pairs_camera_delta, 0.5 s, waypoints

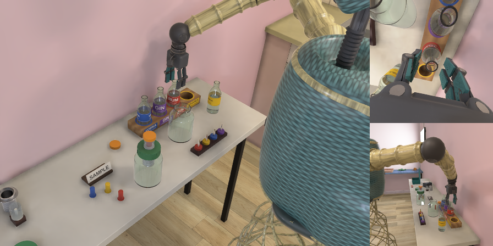R -42 -185 1847, -9 77 64, -73 -49 48, 54. Base. Camera 1197, 8 -77 -63

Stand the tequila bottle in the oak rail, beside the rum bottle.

position x=+40 y=-36 z=-24 rotation rx=+0.0 ry=+0.1 rz=+0.0 | base forward=+0 left=+0 turn_left=+0.0
